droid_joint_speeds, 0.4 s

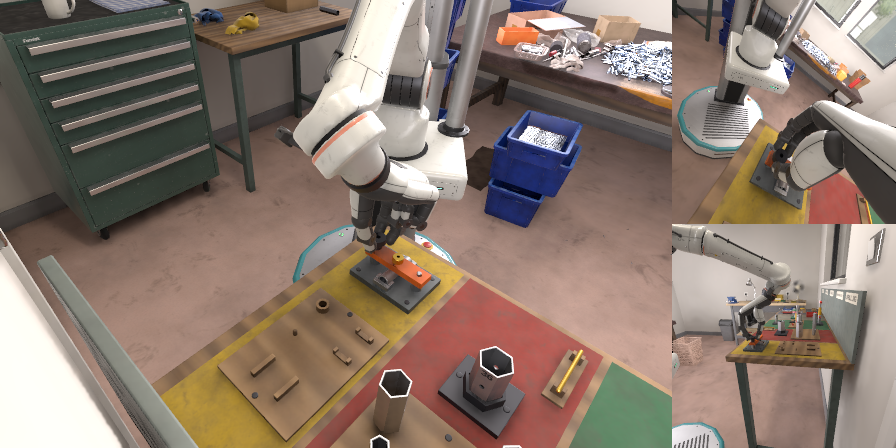R joints 6 31 80 -29 128 161, 545 -10 74, -1 -1 -100, -83 55 1, 18, tips 21 46 176, 35 87 178, 8 85 177, -14 60 80, -31 59 72. Torso joints 430. Base. Camera 1096 -1 556, -76 -12 -64, -17 99 2

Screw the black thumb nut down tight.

[0.01, 0.00, 0.00, 0.02, 0.00, 0.03, 0.85, -0.012, -0.070, 0.022, 0.009, 0.042, 0.015, 0.000, 0.030, 0.011, 0.000, 0.000, 0.000, 0.000, 0.000, 0.000, 0.000, 0.000, 0.000, 0.000]
